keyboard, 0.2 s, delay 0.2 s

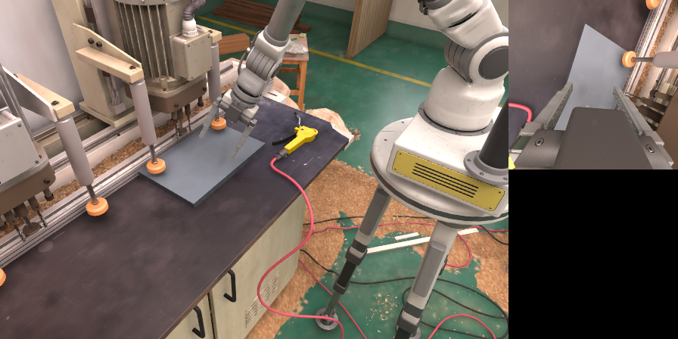R -87 585 773, -45 89 -1, -85 -42 32, 79. Camera 689, 0 66 75, 100 0 0

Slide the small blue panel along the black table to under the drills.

> d5 r4 s2
